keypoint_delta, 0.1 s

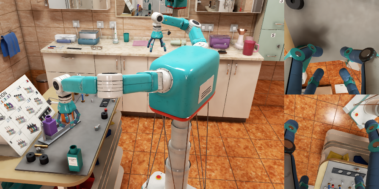R 106 548 1759, 0 100 0, -59 0 -81, 126, tips 0 -73 123, 72 0 123, 0 72 123, -72 0 123. L -347 687 1003, 0 100 0, -53 0 85, 43, tips 0 28 123, 28 0 123, 0 -28 123, -28 0 123. Base. Camera 868, 0 47 88, 100 0 0

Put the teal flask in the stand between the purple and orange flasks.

R500500500 L519502446497501499508500496i500500500m500500500r499500500 B500500500
